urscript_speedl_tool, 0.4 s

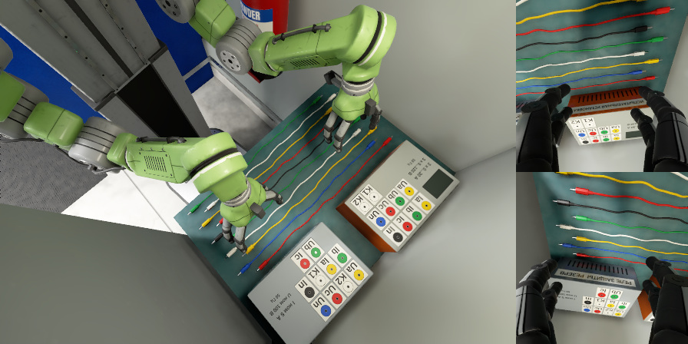R -39 572 66, 17 96 -21, 61 6 79, 120, tips 18 -69 147, 18 68 148, -18 68 148, -18 -68 148. L 200 569 283, 18 97 -19, 83 -5 55, 94, tips 18 58 150, 18 -52 151, -18 -52 151, -18 52 151. Base. Camera 746, -6 95 30, 100 6 0

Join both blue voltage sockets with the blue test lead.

speedl(in_tool([-0.009, -0.016, 0.036, 0.08, 0.12, -0.70]), a=5) # right
rq_move(31) # right
set_thumb([0.000, 0.010, 0.001]) # right
set_index([0.000, -0.013, -0.001]) # right
set_middle([0.000, -0.013, -0.001]) # right
set_ring([0.000, 0.013, -0.001]) # right
speedl(in_tool([-0.009, 0.062, 0.027, -0.06, 0.16, 0.64]), a=5) # left
rq_move(72) # left
set_thumb([0.000, -0.041, 0.000]) # left
set_index([0.000, 0.042, 0.001]) # left
set_middle([0.000, 0.042, 0.001]) # left
set_ring([0.000, -0.042, 0.001]) # left
set_base([0.000, 0.000, 0.000])
